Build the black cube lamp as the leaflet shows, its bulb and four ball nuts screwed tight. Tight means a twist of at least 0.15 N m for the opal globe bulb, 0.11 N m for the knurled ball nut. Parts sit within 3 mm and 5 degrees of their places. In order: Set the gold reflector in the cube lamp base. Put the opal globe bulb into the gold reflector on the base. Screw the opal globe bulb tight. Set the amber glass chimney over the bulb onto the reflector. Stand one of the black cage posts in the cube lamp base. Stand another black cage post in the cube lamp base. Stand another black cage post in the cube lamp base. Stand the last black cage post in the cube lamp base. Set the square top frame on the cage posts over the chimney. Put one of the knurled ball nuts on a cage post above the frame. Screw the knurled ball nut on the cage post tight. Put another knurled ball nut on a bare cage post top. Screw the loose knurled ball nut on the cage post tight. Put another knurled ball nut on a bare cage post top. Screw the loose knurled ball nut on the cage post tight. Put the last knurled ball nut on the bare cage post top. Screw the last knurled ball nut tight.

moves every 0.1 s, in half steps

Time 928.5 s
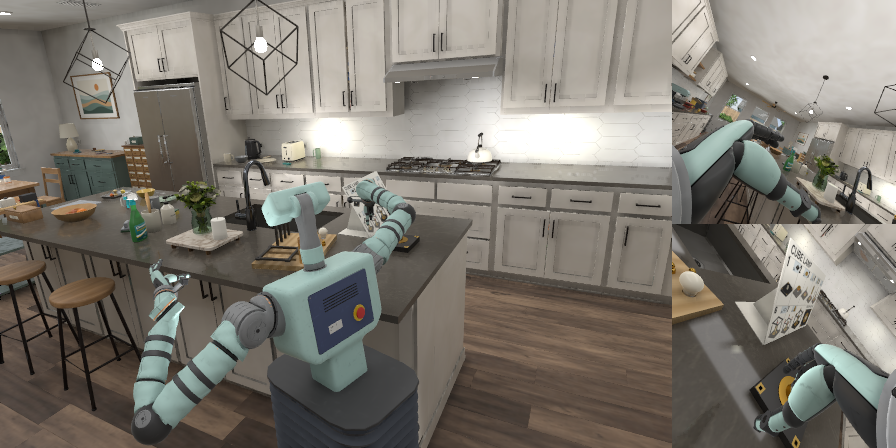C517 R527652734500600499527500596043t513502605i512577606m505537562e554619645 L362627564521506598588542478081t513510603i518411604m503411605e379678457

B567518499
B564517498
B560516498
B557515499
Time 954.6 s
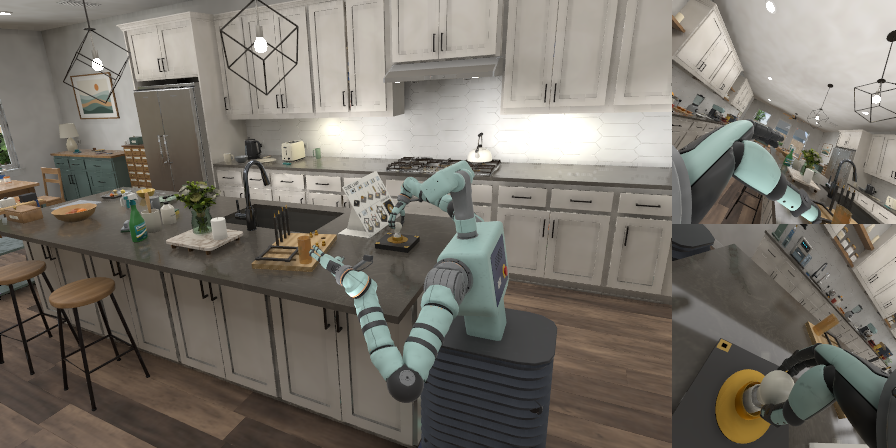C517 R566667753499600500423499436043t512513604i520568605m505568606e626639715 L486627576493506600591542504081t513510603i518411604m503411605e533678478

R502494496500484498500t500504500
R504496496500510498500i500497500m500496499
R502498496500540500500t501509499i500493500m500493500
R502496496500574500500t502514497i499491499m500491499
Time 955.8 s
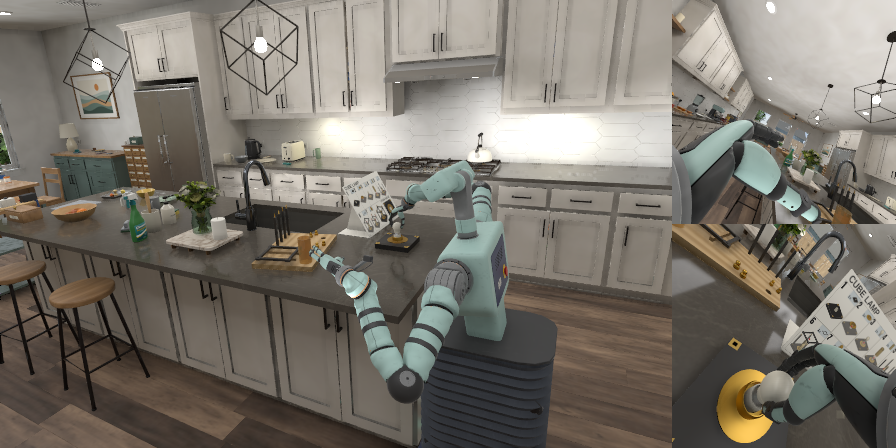C517 R565668752501600499435501576039t513516604i520567605m506567605e650619707 L486627576493506600591542504081t513510603i518411604m503411605e533678478

R504498500500602500500
R504498500500604500500
R504498500502604500500
R504498500502602498500
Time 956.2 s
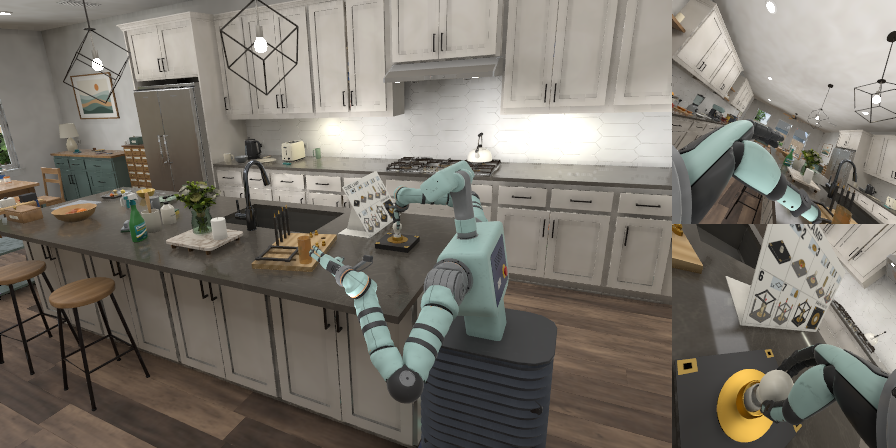C517 R565668752499600499506501600039t515516604i520567605m506567605e638631713 L486628576493506600591542504081t513510603i518411604m503411605e533678478

R502498500502582498500t498507499i499496500m499496499
R502498500502546498500t499501500i500501500m500501500
R506498498500514498500t500499500i500502500m500502500
R506498498500490498500i500503500m500502500
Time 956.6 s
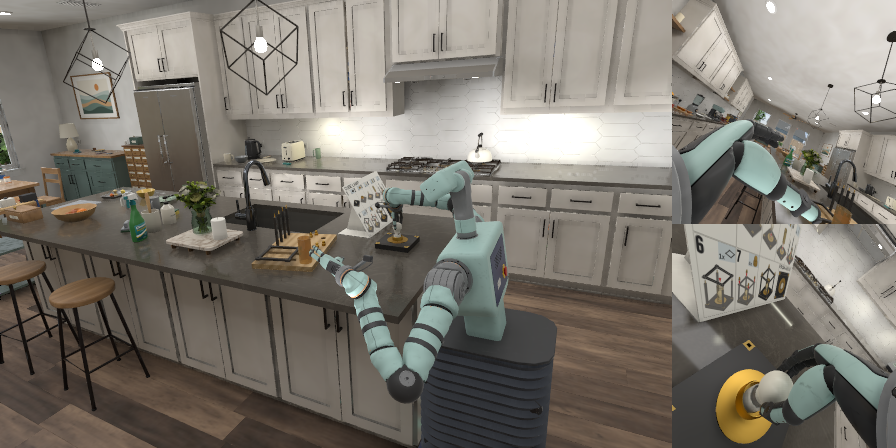C517 R565667752500600500544500590042t515513604i520568605m506568605e628632714 L486627576493506600591542504081t513510603i518411604m503411605e533678478

R504498500500462500500t500499500i500503500m500503500
R502498500500428500500t500499500i500503500m500503500
R502498498500406500500t500498500
R502496498500398502500t499498500
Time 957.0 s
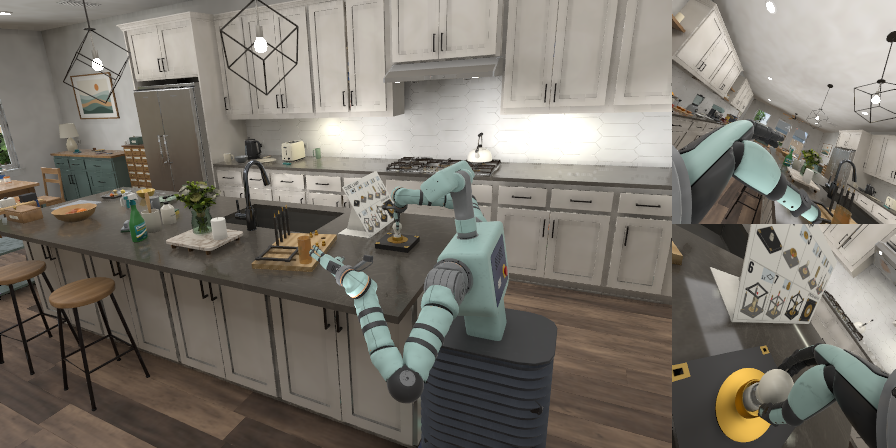C517 R566668753501600499498501600046t515512604i520571605m506571605e639631713 L486627576493506600591542504081t513510603i518411604m503411605e533678478

R502494498500396502500t499496500
R500494498502396502500t499497500
R500494498502396502500t499498500
R500492500500398502500t499499500i500499500
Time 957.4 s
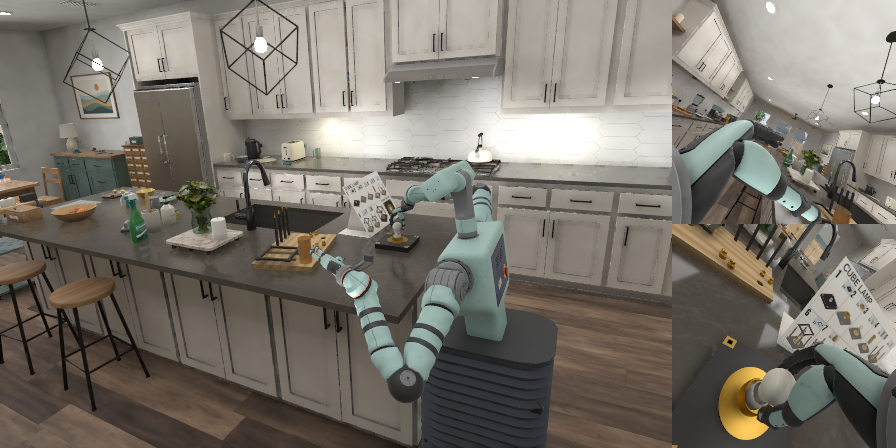C517 R566668752502600499429502570050t514509604i520571605m506571605e650620707 L486627576493506600591542504081t513510603i518411604m503411605e533678478

R500492502500400504500e498524508
R500494502500398504500
R502496502500398504500
R502498500500398502500
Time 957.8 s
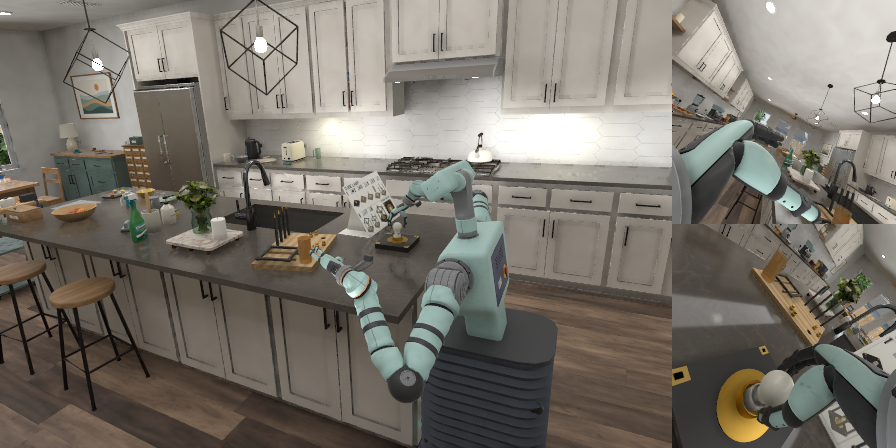C517 R566668753500600500400500502050t513508604i520570605m506571605e646631711 L486627576493506600591542504081t513510603i518411604m503411605e533678478

R500498498500398500500t499505500i500495500m499495500
R498498496500398500500i500499500m499490500
R498496494502416500500t500505500m499500500
R500496494502450498500t500504500i500501500m500502500
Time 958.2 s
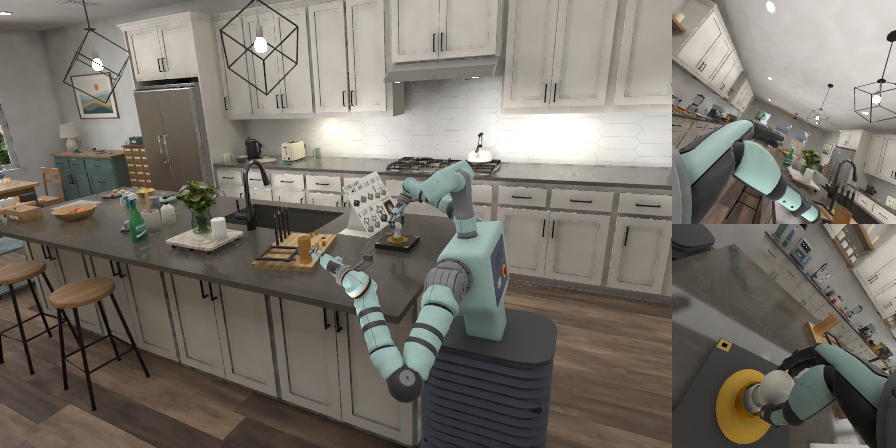C517 R565668753499600500424499436043t513512604i520569605m505567605e625640715 L486628576493506600591542504081t513510603i518411604m503411605e533678478

R504494496500486498500t500504500
R504496496500510498500t500502500i499498500m501497500
R502496498500540500500t501507499i499495500m500493499
R500498498500574500500t501513498i499492500m500491499
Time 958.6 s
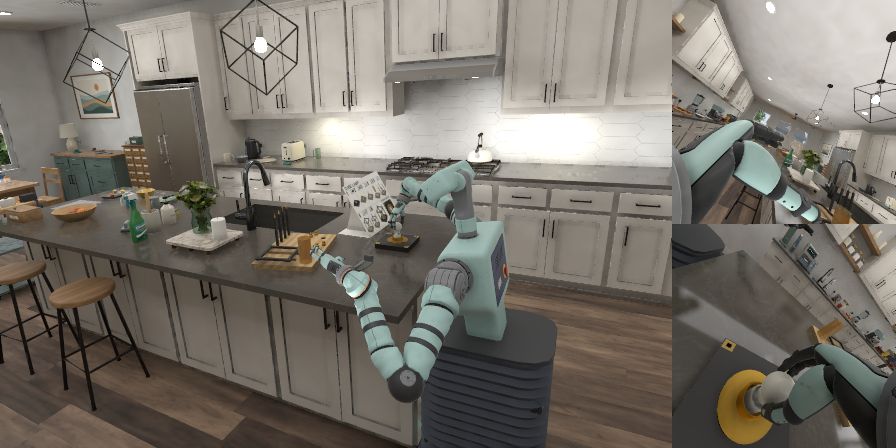C517 R566668753500600500420500441041t512514604i520568605m505568605e627640715 L486627576493506600591542504081t513510603i518411604m503411605e533678478

R502496498500594500500t501514497i500493499m500492498
R502496498500600500500t501515497i500493499m500491498
R502496498500602502500i499492499m500490498e575416471
R500496498502602502500
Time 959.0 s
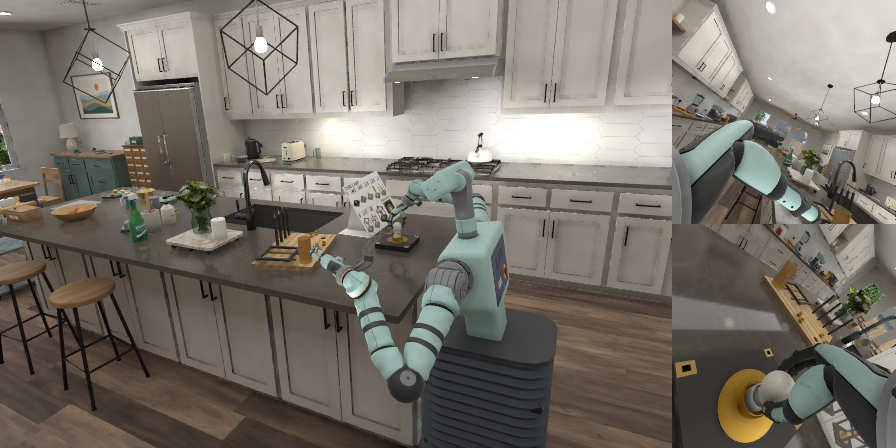C517 R566668753501600499400501510039t513516604i521567605m506568605e647630710 L486627576493506600591542504081t513510603i518411604m503411605e533678478

R500496498502602502500t500513497
R502498498500600502500
R502498498500600502500
R504498500500602502500
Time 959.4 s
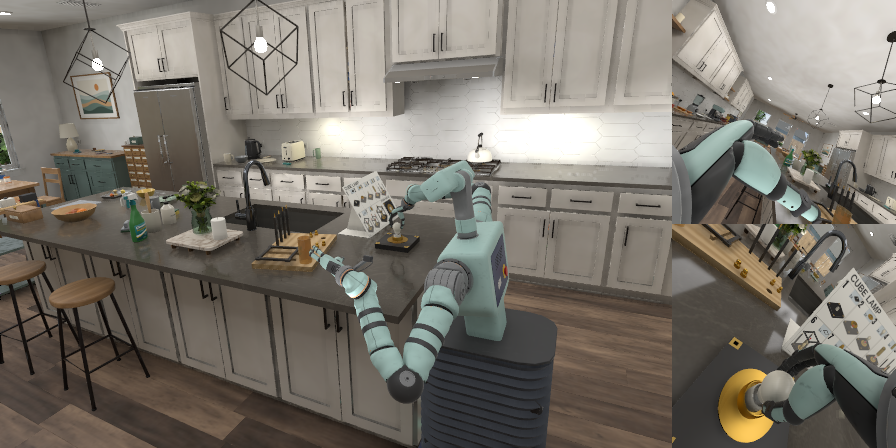C517 R565668752501600499435502576039t513516604i520567605m506567605e650620707 L486627576493506600591542504081t513510603i518411604m503411605e533678478

R504498500502602502500
R504498500502602500500
R504498500502604500500
R504498500502604498500
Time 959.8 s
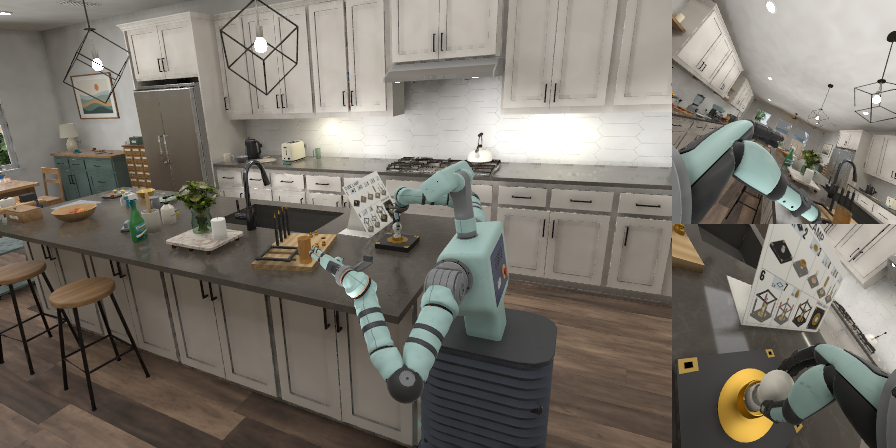C517 R565668752499600499506501600039t515515604i521567605m506567605e638632713 L486628576493506600591542504081t513510603i518411604m503411605e533678478

R504496500502582498500t498507499i499496499m500496499
R504496500502546498500t499501500i500501500m500501500
R506496498502520498500t499500500i500502500m500502500
Rt500499500i500502500m500502500
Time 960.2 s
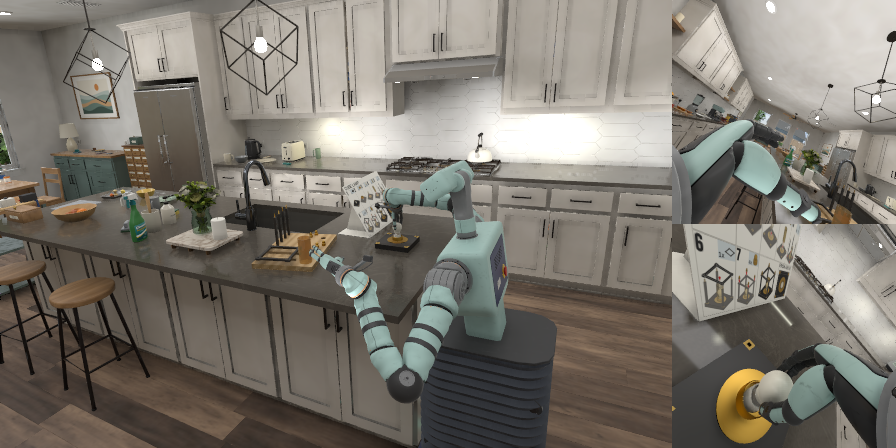C517 R565668752500600500545500589042t515513604i521568605m506567605e628633715 L486627576493506600591542504081t513510603i518411604m503411605e533678478

R502498500500502500500t500499500i500503500m500503500
R500498500t500499500i500503500m500503500
Rt500498500
Rt500498500
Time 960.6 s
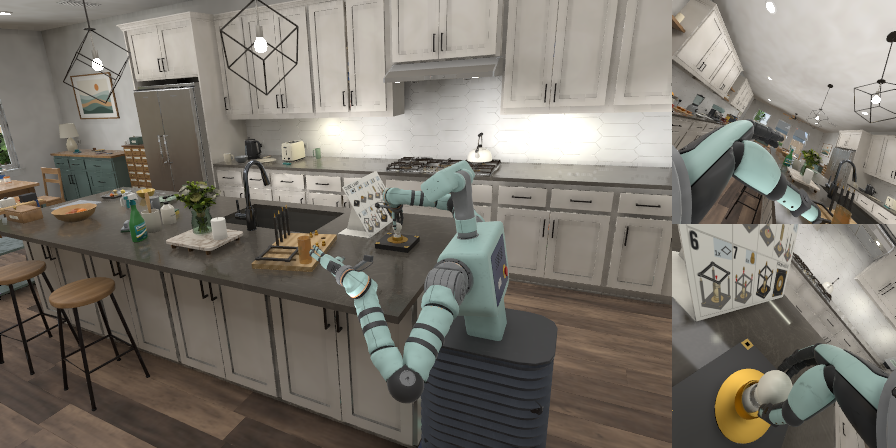C517 R566668753500600500546500589047t515511604i521571605m506570605e628633715 L486627576493506600591542504081t513510603i518411604m503411605e533678478

R502498498500494500500
R502498498500484500500t499498500
R502496498500460500500
R504496498500426500500t498498500
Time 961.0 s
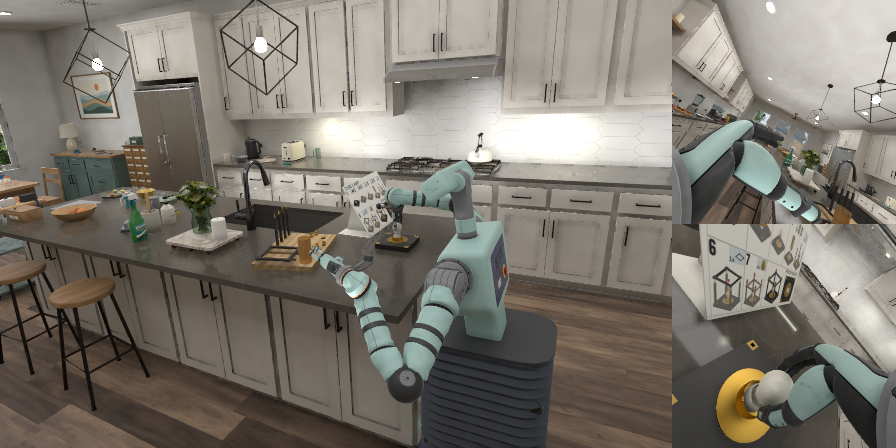C517 R565668752500600500532500595049t514509604i520571605m506571605e631633714 L486627576493506600591542504081t513510603i518411604m503411605e533678478

R504496498500406502500
R504496498500398502500
R502496498502396502500
R500494498502396502500
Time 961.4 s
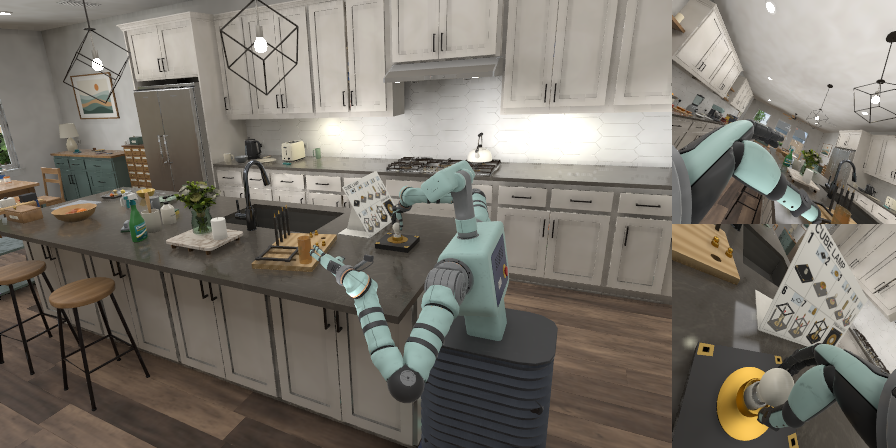C517 R566669752501600499459501591050t513508604i520571605m506571605e647626710 L486627576493506600591542504081t513510603i518411604m503411605e533678478

R500494500500398502500
R500494502500398502500
R502494502500400502500
R504494502500400502500
